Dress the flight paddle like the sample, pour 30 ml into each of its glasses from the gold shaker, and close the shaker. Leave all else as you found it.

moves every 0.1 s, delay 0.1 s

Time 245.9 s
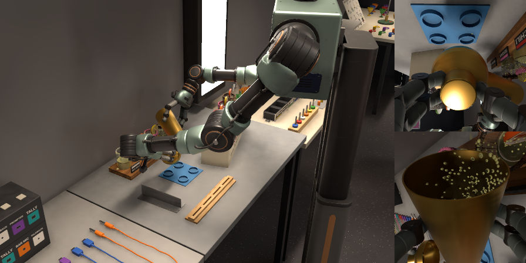C528 R471707651452573451553568550063t500459645i512540646m488540646e573649652 L469705587540555573415492552030t500523645i512476647m488477647e516645519

hold
hold
hold
hold
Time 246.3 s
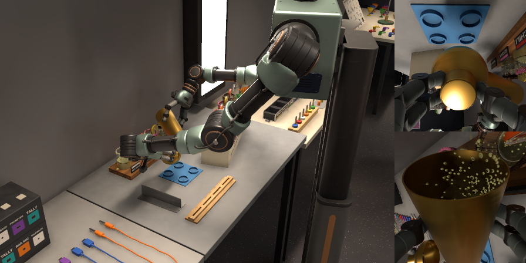C528 R471707651452573451553568550063t500459645i512540646m488540646e573649652 L469705587540555573415492552030t500523645i512476647m488477647e516645519

hold
hold
hold
hold
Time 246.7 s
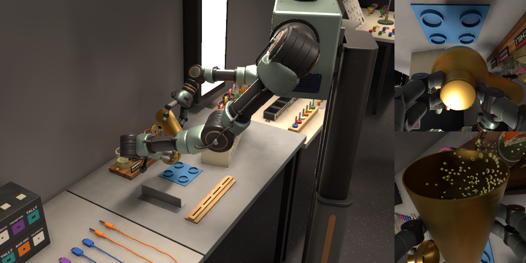C528 R471707651452573451553568550063t500459645i512540646m488540646e573649652 L469705587540555573415492552030t500523645i512476647m488477647e516645519

hold
hold
hold
hold
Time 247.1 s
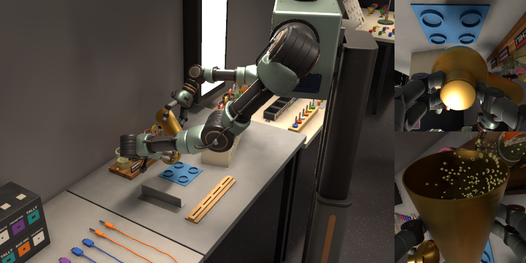C528 R471707651452573451553568550063t500459645i512540646m488540646e573649652 L469705587540555573415492552030t500523645i512476647m488477647e516645519

hold
hold
hold
hold
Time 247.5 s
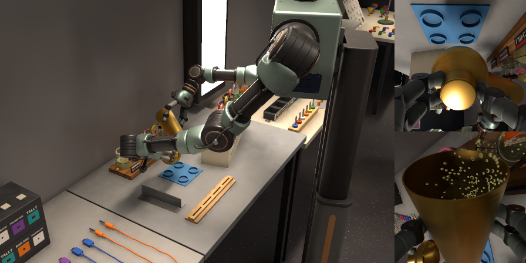C528 R471707651452573451553568550063t500459645i512540646m488540646e573649652 L469705587540555573415492552030t500523645i512476647m488477647e516645519

hold
hold
hold
hold
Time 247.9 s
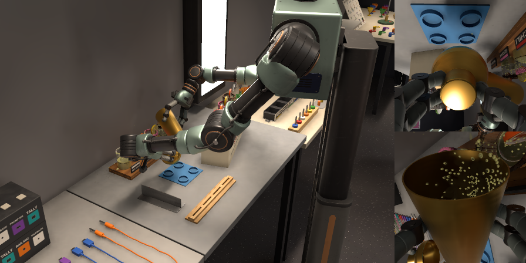C528 R471707651452573451553568550063t500459645i512540646m488540646e573649652 L469705587540555573415492552030t500523645i512476647m488477647e516645519

hold
hold
hold
hold
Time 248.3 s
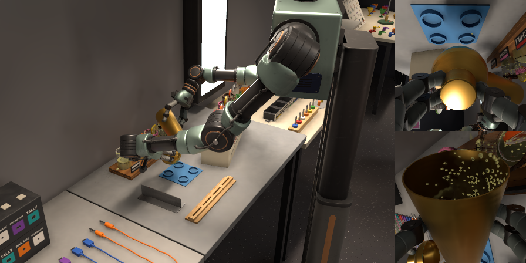C528 R471707651452573451553568550063t500459645i512540646m488540646e573649652 L469705587540555573415492552030t500523645i512476647m488477647e516645519

hold
hold
hold
hold
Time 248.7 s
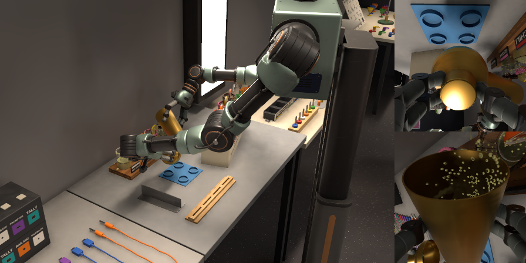C528 R471707651452573451553568550063t500459645i512540646m488540646e573649652 L469705587540555573415492552030t500523645i512476647m488477647e516645519

hold
hold
hold
hold
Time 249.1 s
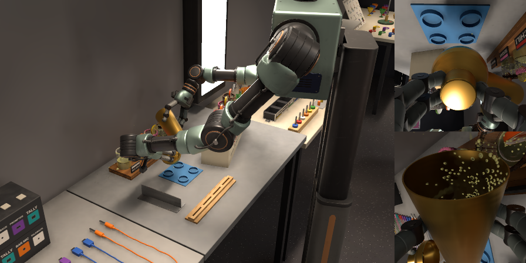C528 R471707651452573451553568550063t500459645i512540646m488540646e573649652 L469705587540555573415492552030t500523645i512476647m488477647e516645519

hold
hold
R501499499499500499500
R500499499498500498500
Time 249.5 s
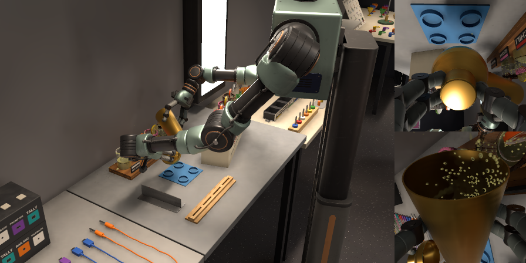C528 R471707651452573451553568550063t500459645i512540646m488540646e573649652 L469705587540555573415492552030t500523645i512476647m488477647e516645519

R500498499497500498500
R500497500496500498500
R500497501496500498500
R501497501496500498500
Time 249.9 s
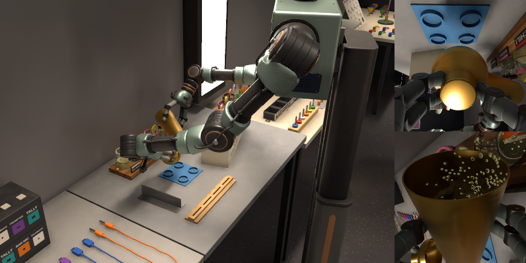C528 R471707651454572447556569546063t500459645i512540646m488540646e570649652 L469705587540555573415492552030t500523645i512476647m488477647e516645519

R501495500495500498500
R500495500496500498500
R500495500496500498500
R501497500497500498500
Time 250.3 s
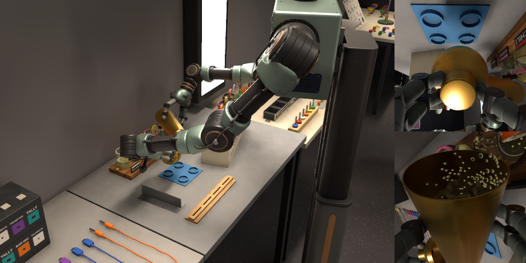C528 R470706651456570444558570542063t500459645i512540646m488540646e568648653 L469705587540555573415492552030t500523645i512476647m488477647e516645519

R501497500498500498500
R501497499499500499500
R501497499499500500500
R501498499
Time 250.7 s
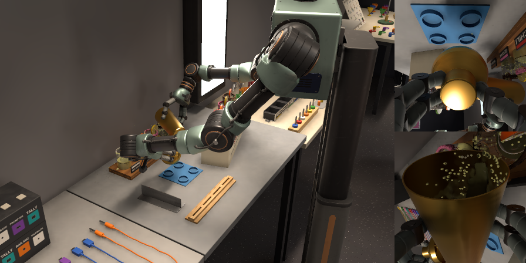C528 R470705652458569441559570540063t500459645i512540646m488540646e566647654 L469705587540555573415492552030t500523645i512476647m488477647e516645519

hold
hold
hold
hold
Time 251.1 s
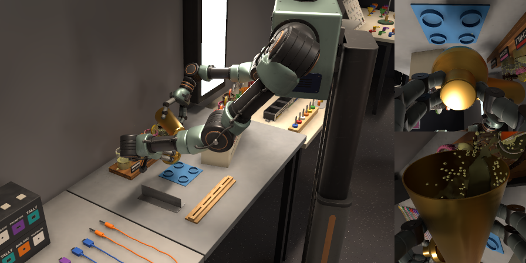C528 R470705652458569441559570539063t500459645i512540646m488540646e566647654 L469705587540555573415492552030t500523645i512476647m488477647e516645519

hold
hold
hold
R502500497504500502500
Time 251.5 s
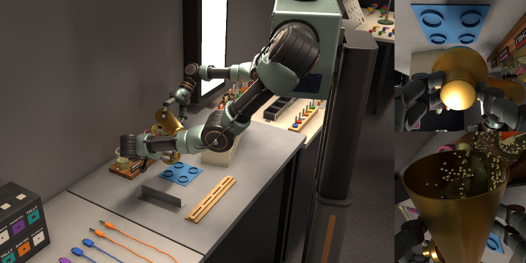C528 R470705652458569441559570540063t500459645i512540646m488540646e566647654 L469705587540555573415492552030t500523645i512476647m488477647e516645519

R503502496507500504500
R503502495509500505500
R503501495510500505500
R502500497507500504500
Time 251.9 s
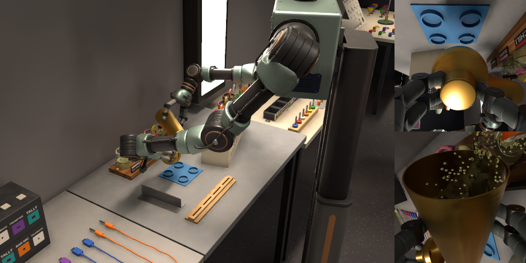C528 R471706651454572448555569547063t500459645i512540646m488540646e572649652 L469705587540555573415492552030t500523645i512476647m488477647e516645519

hold
hold
R501498499
hold
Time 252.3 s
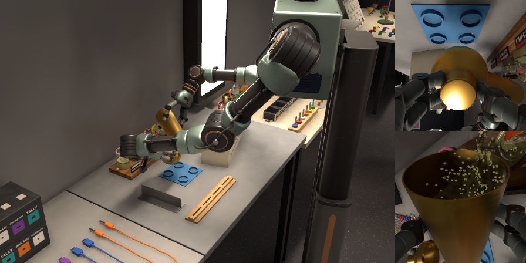C528 R471707651452573451554568550063t500459645i512540646m488540646e573649652 L469705587540555573415492552030t500523645i512476647m488477647e516645519

hold
R502495498504500502500
R502491496508499504500
R500489491511495507500
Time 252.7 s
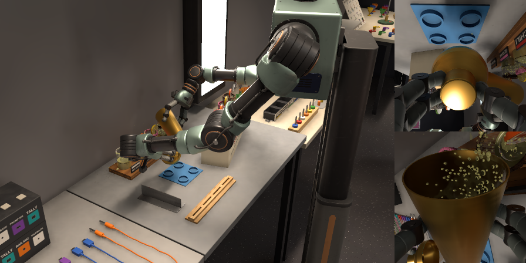C528 R471706651451573453553568551063t500459645i512540646m488540646e574650652 L469705587540555573415492552030t500523645i512476647m488477647e516645519

R497489485512489509500
R493491478510483509500
R491493474508478508500
R489494473506476508500
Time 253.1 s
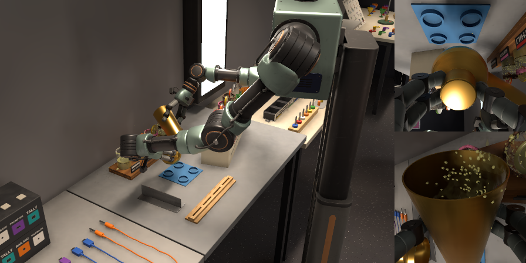C528 R469702644450575456533563570063t500459645i512540646m488540646e573652647 L469705587540555573415492552030t500523645i512476647m488477647e516645519

R490494473506476508500
R490494474506476508500
R490494473506476508500 L502497496
R490494473506476508500 L504493487
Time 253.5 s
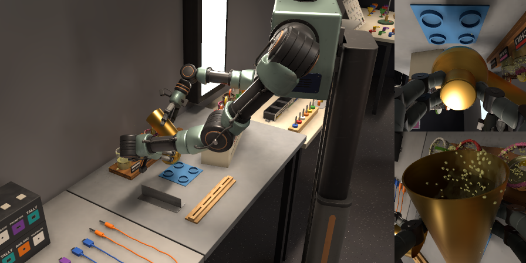C528 R464701633459574447499558581063t500459645i512540646m488540646e564653641 L469705587540555573415492552030t500523645i512476647m488477647e517645519

R491494472507476508500 L505489475501501502500
R491494472507476508500 L507483462501502503500
R490494472507475507500 L507477454500502504500
R489493473507476507500 L502471452499503505500
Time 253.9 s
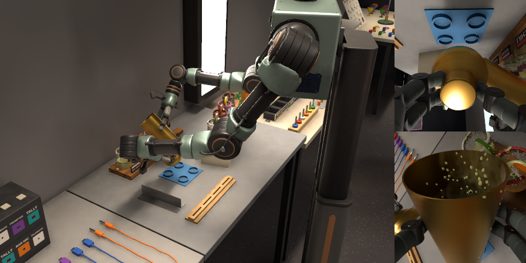C528 R461699623469575442468549581063t500459645i512540646m488540646e556652636 L470701578539556573416490553030t500523645i512476647m488477647e522650514

R489493473506476508500 L492466458498503505500
R490495473506476508500 L477463473495502505500
R490495474507476507500 L465462489492502505500
R489494474507476508500 L458461503491502504500
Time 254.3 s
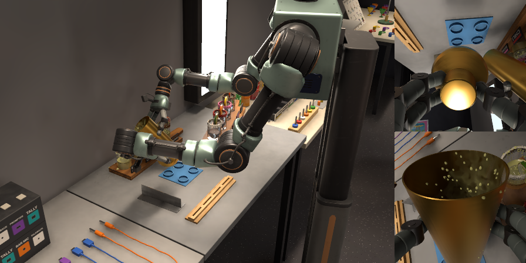C528 R456697611482578440436537568063t500459645i512540646m488540646e545649628 L467688561537561570418486556030t500523645i512476647m488477647e523652504

R490494475506477508500 L457465512490501504500
R492494475506478507500 L459465518489502506500
R493494476506480506500 L462464523488504508500
R495495482504484505500 L471468528487507509500
